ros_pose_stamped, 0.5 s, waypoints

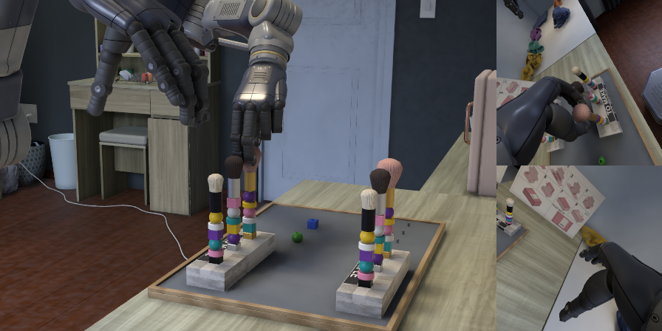R 460 -244 1098, 0 0 -100, 100 0 0, 96, tips 15 -12 123, 21 106 124, 4 106 125, -13 107 122, -28 104 102. L 417 138 975, 0 1 -100, -15 99 1, 26, tips 16 -26 124, 24 -66 125, 7 -67 125, -10 -41 56, -22 -42 51. Base. Camera 822 -856 1198, -37 90 -22, 92 38 1
right_pose: {position: {x: 0.4599, y: -0.2438, z: 1.0979}, orientation: {x: 0.707, y: 0.707, z: -0.002, w: 0.000}}
right_gripper: {position: 0.0960}
right_thumb: {thumb_x: 0.0149, thumb_y: -0.0120, thumb_z: 0.1231}
right_index: {index_x: 0.0211, index_y: 0.1056, index_z: 0.1242}
right_middle: {middle_x: 0.0039, middle_y: 0.1063, middle_z: 0.1253}
right_ring: {ring_x: -0.0125, ring_y: 0.1067, ring_z: 0.1216}
right_little: {little_x: -0.0282, little_y: 0.1043, little_z: 0.1022}
left_pose: {position: {x: 0.4167, y: 0.1376, z: 0.9747}, orientation: {x: -0.076, y: 0.997, z: 0.006, w: 0.001}}
left_gripper: {position: 0.0256}
left_thumb: {thumb_x: 0.0156, thumb_y: -0.0260, thumb_z: 0.1242}
left_index: {index_x: 0.0241, index_y: -0.0664, index_z: 0.1252}
left_middle: {middle_x: 0.0065, middle_y: -0.0668, middle_z: 0.1254}
left_ring: {ring_x: -0.0103, ring_y: -0.0413, ring_z: 0.0564}
left_little: {little_x: -0.0217, little_y: -0.0417, little_z: 0.0513}
base: {forward: 0.0000, left: 0.0000, turn_left: 0.000}

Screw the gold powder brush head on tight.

right_pose: {position: {x: 0.4603, y: -0.2444, z: 1.0977}, orientation: {x: 0.707, y: 0.707, z: -0.001, w: 0.000}}
left_pose: {position: {x: 0.4178, y: 0.1355, z: 0.9764}, orientation: {x: 0.380, y: 0.925, z: -0.001, w: -0.001}}
left_gripper: {position: 0.0107}
left_thumb: {thumb_x: 0.0164, thumb_y: -0.0395, thumb_z: 0.1211}
left_index: {index_x: 0.0230, index_y: -0.0595, index_z: 0.1232}
left_middle: {middle_x: 0.0064, middle_y: -0.0598, middle_z: 0.1233}
left_ring: {ring_x: -0.0102, ring_y: -0.0432, ring_z: 0.0555}
left_little: {little_x: -0.0209, little_y: -0.0408, little_z: 0.0519}
